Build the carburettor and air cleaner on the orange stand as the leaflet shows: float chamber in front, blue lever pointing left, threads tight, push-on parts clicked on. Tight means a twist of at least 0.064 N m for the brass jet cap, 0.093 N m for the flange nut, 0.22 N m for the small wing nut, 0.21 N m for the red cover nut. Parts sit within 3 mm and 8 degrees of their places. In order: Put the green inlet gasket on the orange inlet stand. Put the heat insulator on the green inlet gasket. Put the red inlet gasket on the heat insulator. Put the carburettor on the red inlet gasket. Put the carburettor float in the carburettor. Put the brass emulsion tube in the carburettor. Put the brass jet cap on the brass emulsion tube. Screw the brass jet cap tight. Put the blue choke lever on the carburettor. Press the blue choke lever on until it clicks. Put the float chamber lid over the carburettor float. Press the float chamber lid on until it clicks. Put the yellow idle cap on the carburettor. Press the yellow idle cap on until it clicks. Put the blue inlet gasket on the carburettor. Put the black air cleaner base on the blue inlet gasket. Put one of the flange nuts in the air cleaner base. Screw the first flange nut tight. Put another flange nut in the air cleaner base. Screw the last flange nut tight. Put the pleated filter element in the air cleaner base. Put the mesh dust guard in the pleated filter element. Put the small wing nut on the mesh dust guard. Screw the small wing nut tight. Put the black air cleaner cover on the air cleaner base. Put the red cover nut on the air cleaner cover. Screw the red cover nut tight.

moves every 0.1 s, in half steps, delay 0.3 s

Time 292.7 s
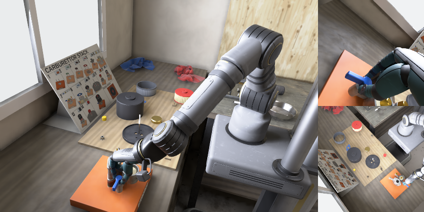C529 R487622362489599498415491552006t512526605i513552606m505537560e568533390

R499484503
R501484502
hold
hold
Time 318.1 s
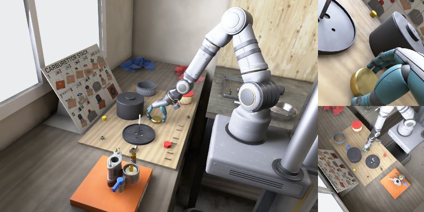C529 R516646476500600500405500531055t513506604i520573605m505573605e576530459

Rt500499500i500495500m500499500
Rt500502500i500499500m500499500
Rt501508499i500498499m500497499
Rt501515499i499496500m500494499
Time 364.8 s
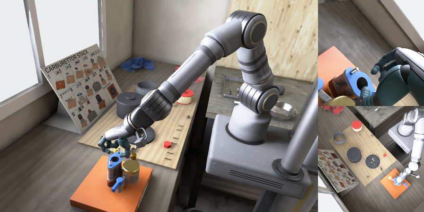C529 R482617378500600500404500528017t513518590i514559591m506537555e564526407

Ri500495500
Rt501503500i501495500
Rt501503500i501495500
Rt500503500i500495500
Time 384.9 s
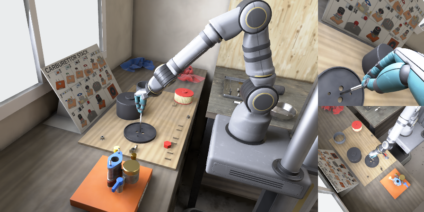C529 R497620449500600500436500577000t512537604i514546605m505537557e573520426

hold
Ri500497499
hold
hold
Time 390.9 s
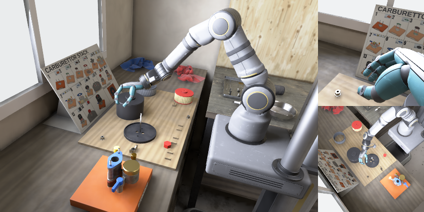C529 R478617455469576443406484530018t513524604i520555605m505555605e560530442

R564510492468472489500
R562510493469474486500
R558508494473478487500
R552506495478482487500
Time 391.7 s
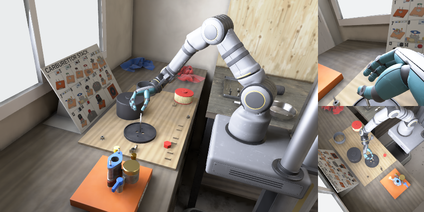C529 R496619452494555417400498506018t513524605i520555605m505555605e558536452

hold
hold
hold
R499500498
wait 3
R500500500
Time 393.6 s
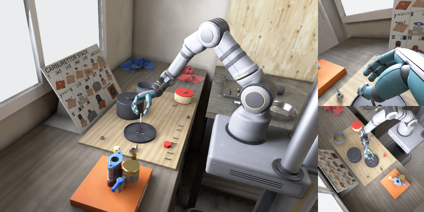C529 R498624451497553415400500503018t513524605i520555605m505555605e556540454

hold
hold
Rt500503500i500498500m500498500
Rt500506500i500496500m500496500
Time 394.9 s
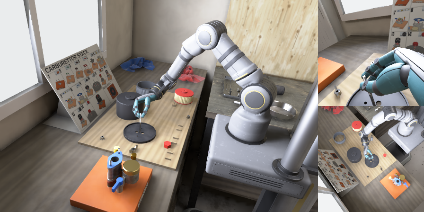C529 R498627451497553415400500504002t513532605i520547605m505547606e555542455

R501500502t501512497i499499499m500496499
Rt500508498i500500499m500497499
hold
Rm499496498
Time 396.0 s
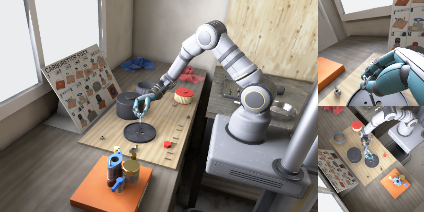C529 R498627452497553415400500504001t513533605i520546605m505547605e555542456

R500476500
R500474500i500497499
R500478500
hold
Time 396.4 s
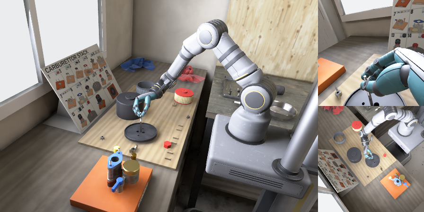C529 R498626451497553415400500504000t513533605i520546605m505546605e555541455

hold
hold
hold
R501486502
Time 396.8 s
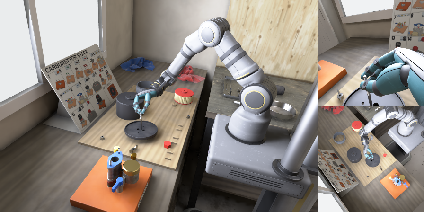C529 R498622451497553415400500504000t513533605i520546605m505546605e556539454

R501470502
R501450502
R499436498
R497426488
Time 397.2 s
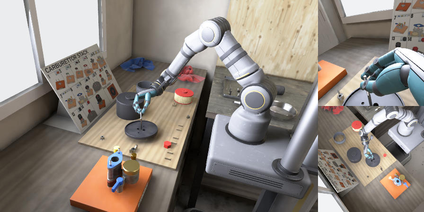C529 R498622451497553415400500504000t513533605i520546605m505546605e557539454

R494422474
R490428452501498502500
R486438432
R482450417503496503500
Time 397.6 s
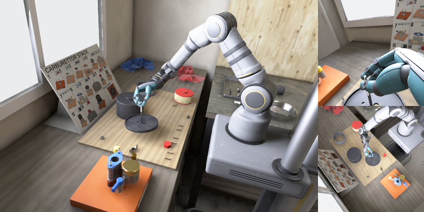C529 R498612451497553415400500504000t513533605i520546605m505546605e560534451

R480456409
R478462406503496503500
R480464405503498503500
R480464405503498503500
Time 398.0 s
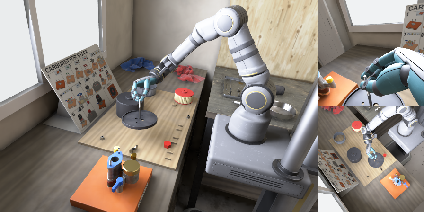C529 R496602441497554416400499502000t513533605i520546605m505546605e565527444

R480464405503498503500
R480464405503496503500
R480466405
R480466405503498503500
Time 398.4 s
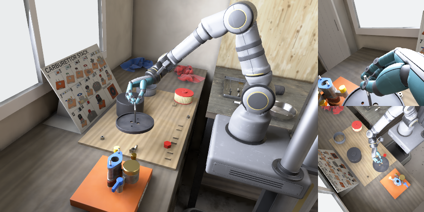C529 R492597426498556417400498501000t513533605i520546605m505546605e569523437

R480466405503498503500
R480466405503498503500m500495498
R480466405501496504500
R480468405501498504500
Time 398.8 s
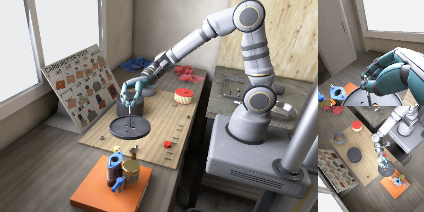C529 R489592411498557418400496499000t513533605i520546605m505546605e573520432

R480472405501498504500
R481480407503498503500
R481488413
R484504427501498504500
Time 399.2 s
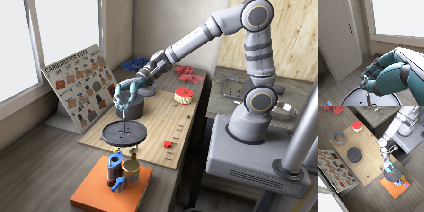C529 R486587396499559419400495498000t513533605i520546605m506546605e576519428

R486518443501498502500
R492526464
R495528481
R499520492501500502500
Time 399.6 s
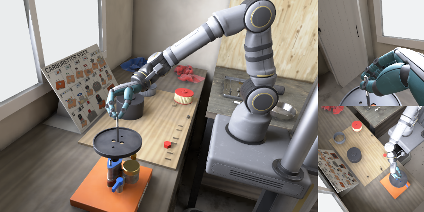C529 R483585384499560420400493497000t513533605i520546605m506546605e575519425

hold
hold
hold
hold
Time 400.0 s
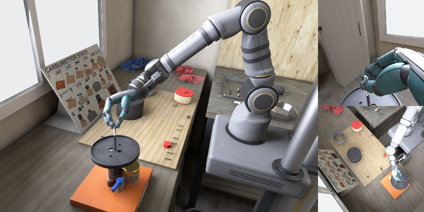C529 R482590379499560420400493496000t513533605i520546605m506545605e572520425

hold
hold
R500498504
hold
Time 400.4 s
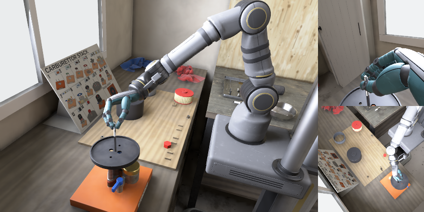C529 R482590379498560420400492496000t513533605i520546605m506545605e572520425

hold
hold
hold
R501502502503498501500
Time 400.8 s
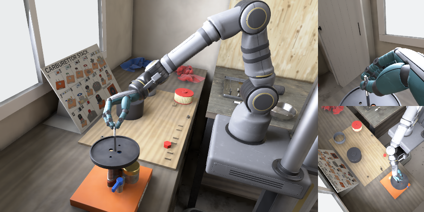C529 R482590379498560420400492496000t513533605i520546605m506545605e572520425

R501504502505496502500
R501508502505496502500
R501508502505496502500
R501506502505496502500
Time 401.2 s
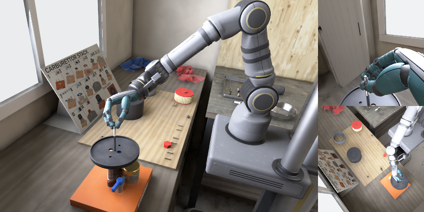C529 R482590379499561420400492496000t513533605i520546605m506545605e572520425

hold
hold
R501500502500500500500
hold
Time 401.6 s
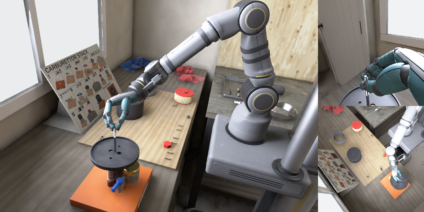C529 R482592379499563422401491493000t513533605i520546605m506545605e571520425

hold
R499498503
hold
R498498505
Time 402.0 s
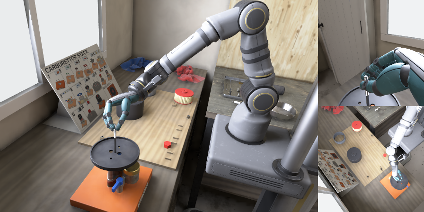C529 R482592379500563423401491493000t513533605i520546605m506545605e571521425

R498500505
hold
R499502503
R499504503
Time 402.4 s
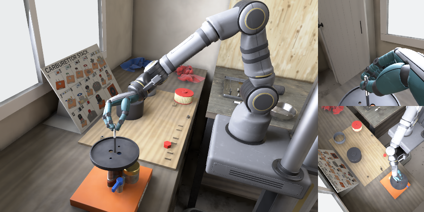C529 R482592379500563423401491493000t513533605i520546605m506545605e571521425

R501506502
R501508502
R501508502t500508497m500497498
R501508502
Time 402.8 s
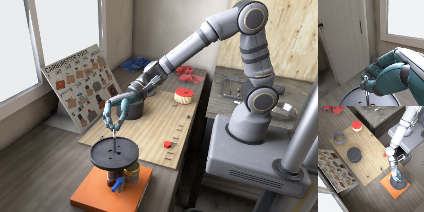C529 R482593379500563423401491493000t513533605i520546605m506545605e570521425

R501506502
Rt500504499
R498498501
hold
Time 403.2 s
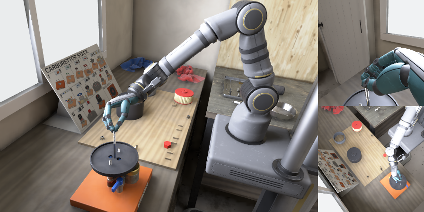C529 R482593379499563422401490493000t514538603i520545605m506545605e570521425

hold
hold
hold
hold
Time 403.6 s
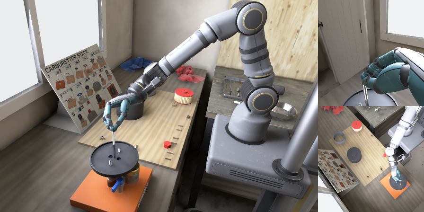C529 R482594379500563423401491493000t514541602i521546605m505543603e570521425

R500494500
R500488500t499495501i498500499m500504501
R500478500t499486502i499506500m500511502
R501470502t499480502i499511500m500515502
R501472502t499483501m500512501
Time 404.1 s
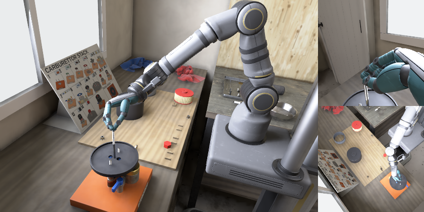C529 R482593379500563423401491493000t514541602i521548605m505542603e570521425

R499480503m500507500
hold
hold
hold
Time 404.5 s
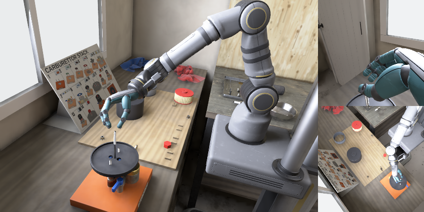C529 R482590379500563423401491493019t513524604i520556605m505556605e572520425

R501498502
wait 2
Rt500499501i500502501
Rt500493502i499509502m499494497
Rt500482501i497520501m499482482
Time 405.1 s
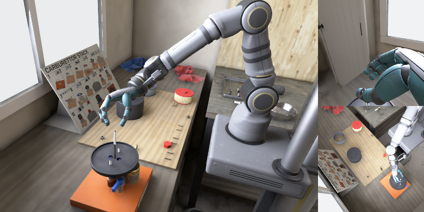C529 R482588379500563423401491493026t513520604i520559605m505559605e573520425

Rt500475499i495525498m500480469
Rt501477498i494521497m500486465
Rt500485497m501495478
Rt500493498m501499488
hold
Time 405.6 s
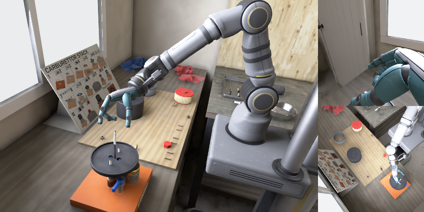C529 R482588379500563423401491493042t512505606i518577607m504542588e573520425

Rm500500497
hold
hold
R486496508502504506500t500510501i499495501
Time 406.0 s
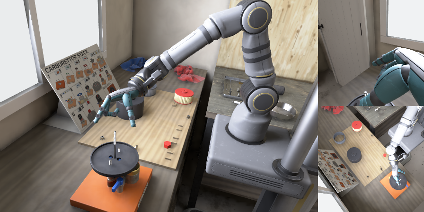C529 R482588379500563423401491493060t513490603i513589604m505537564e573520425

R472490515506510510500t500516501i499489501
R456486524510516515500t500515501i499486501
R448482531514518518500t500513500i500487500
R442482538516522519500t500513500i500487500
R438482544519524521500t500514500i500487500
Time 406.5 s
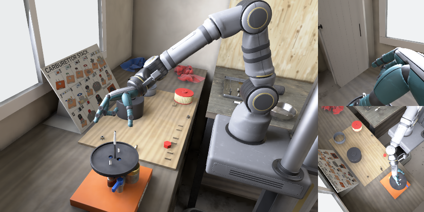C529 R480588380497564423401489494050t513498604i513583605m505537563e572520425

R436484551522528517500t500512500i500487500
R436486555524528517500t500499500i500496500
R439494558526530511500t501503499i501495499m500500498
R440500562526530507500t500499500i500498500m500500499
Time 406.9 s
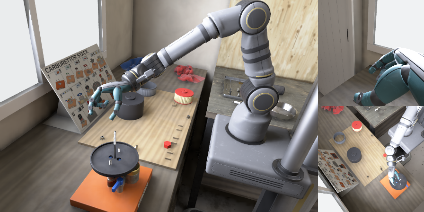C529 R471586385483569430402479503025t513514604i512567605m505537563e572520425

R448512563527530502500t500503500i500496500m500500501
R453522566526530496500t500503500m500500501
R459536565529528491500t500501500i500500501
R465548565528528485500t500504499i500496499m500500499
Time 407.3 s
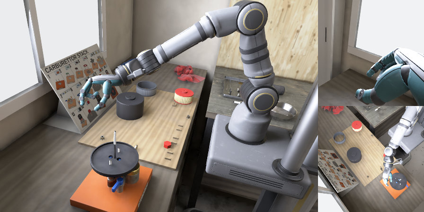C529 R461585394468576443406471515017t513519604i513559605m505537561e570521424

R472562565529526480500t500501500i500498500m499500500
R478572564529524476500t500502500i500497499m500500499
R486582563528524472500t500505499i501494499m500500498
R494590562527522470500t500499500i500499500m500500501
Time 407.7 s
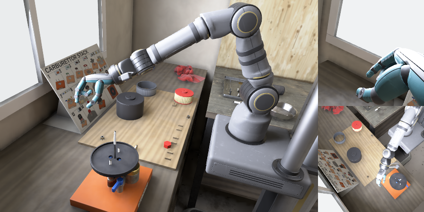C529 R454590404463584460408471525014t513521604i513558605m505537562e565523424

R502598559526522468500t500503500i500497500m501500500
R507602557526520468500t499498501i499504501m500500502
R512604558528520468500t500499501m500500501e450542504
R516602556526520468500
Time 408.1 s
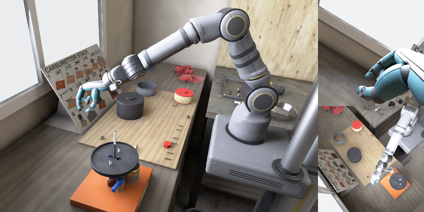C529 R452602415471593478408480533008t513524604i513553604m505536561e559528426

R521598554527518470500i500501500
R522592551525518471500
R525582546524514473500
R523574543521514477500
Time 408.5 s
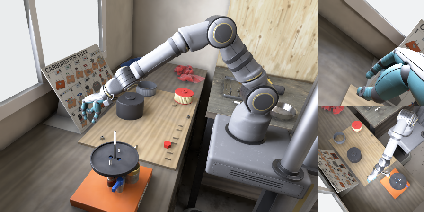C529 R453618424487599494409490541011t513522605i513556605m505536563e551534427

R523562538519512482500
R519552533516510485500
R515534522512506491500
hold
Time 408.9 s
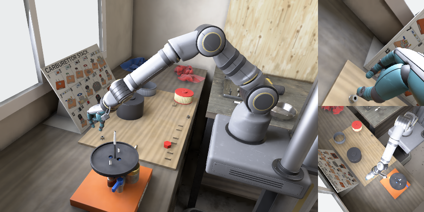C529 R457632432502600507412498548012t513522605i513556605m505536563e545540426

hold
hold
hold
hold
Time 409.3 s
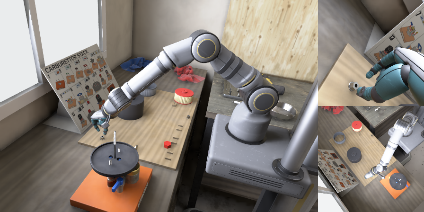C529 R460639436508599514414500552012t513522605i513556605m505536563e542544425

hold
R501516502499502498500
R499530503
R501540502
R501536502
R501528502
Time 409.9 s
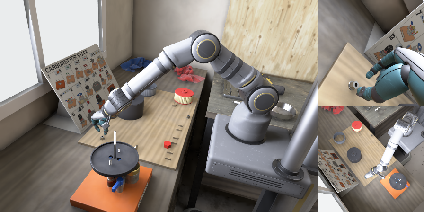C529 R460639436508599515414500552012t513522605i513556605m505536563e542544424

R501518504
R499510503
R501504502
hold
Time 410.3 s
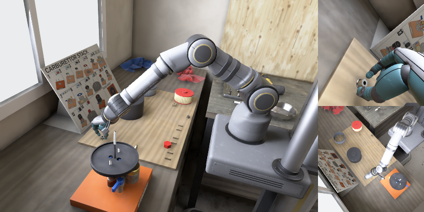C529 R460645436510598514415501552012t513522605i513556605m505536563e540548424

Rt500504500i500497500
Rt500506500i500495500
Rt500506500i500495500
Rt500506500i500495500
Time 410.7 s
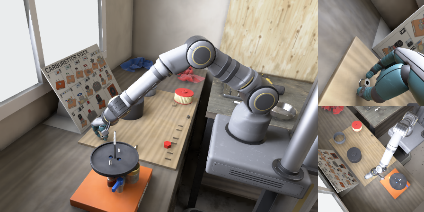C529 R460646436509599514415500552012t513522605i513556605m505536563e539549424

Rt500506500i501495500
Rt500503499i500497499
Rt500506497i501493497m500500498
Rt501507497m500500497
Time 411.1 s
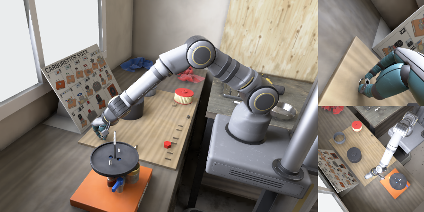C529 R460646436509599514415500552004t513528605i513551606m505536563e539549424

Rt501509498i501492498
Rt501509498m500500497
Rm500500497
hold
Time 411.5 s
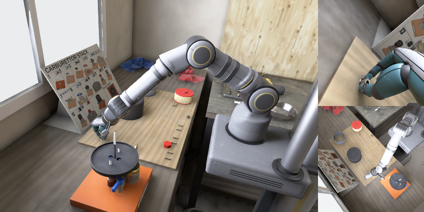C529 R460646436509599514415500552002t513528604i513550605m505537561e539549424

Rm500500497
hold
hold
R500484500500498500500t501508498m500501498
